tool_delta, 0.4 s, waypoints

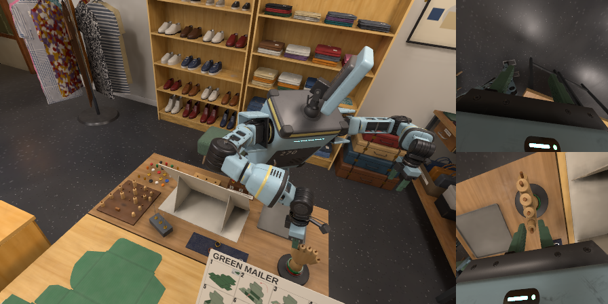R 325 734 454, 16 98 -7, -40 0 -92, 25. L 883 689 766, 0 100 -1, -10 -1 -99, 71. Base. Camera 1703, 6 60 80, 100 -10 0

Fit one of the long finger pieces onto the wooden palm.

R494509454500498500500 L500500500 B500500500
